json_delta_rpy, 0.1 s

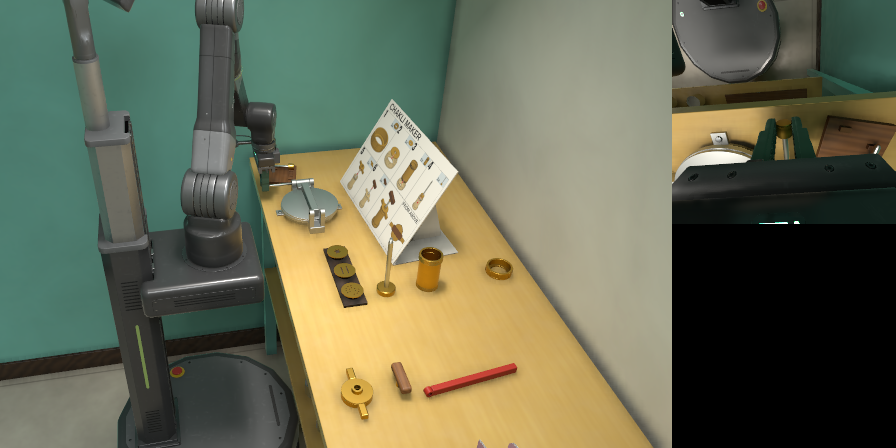R 235 281 38, 0 0 -100, 0 100 0, 18. Base. Camera -15 -1441 1153, 21 78 -58, 97 -24 4

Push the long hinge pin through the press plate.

{"arm": {"position": {"x": 1.3, "y": -0.2, "z": 0.1}, "grip": 0.00}}
